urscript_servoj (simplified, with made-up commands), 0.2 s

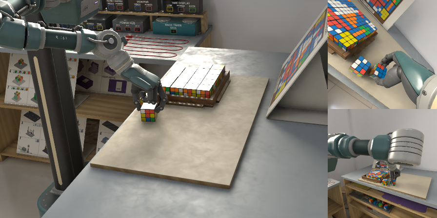R joints 76 86 -98 128 47 -45 48, 434 -276 53, 0 -1 -100, 98 19 -1, 39, tips 15 19 125, 23 73 126, 7 73 126, -10 40 66, -21 39 59. Torso joints 640. Base. Camera 942 -1360 657, -35 82 -46, 93 36 -6
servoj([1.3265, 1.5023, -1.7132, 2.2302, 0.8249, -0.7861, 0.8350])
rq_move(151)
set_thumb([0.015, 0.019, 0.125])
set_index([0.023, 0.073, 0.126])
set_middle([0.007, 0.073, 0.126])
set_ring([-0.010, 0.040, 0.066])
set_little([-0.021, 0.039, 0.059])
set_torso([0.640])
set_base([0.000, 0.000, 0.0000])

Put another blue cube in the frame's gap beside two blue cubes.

rq_move(193)
set_thumb([0.016, 0.029, 0.123])
set_index([0.023, 0.070, 0.125])
set_middle([0.006, 0.068, 0.124])
set_ring([-0.010, 0.040, 0.063])
set_little([-0.021, 0.039, 0.057])
set_base([0.000, 0.000, -0.0001])
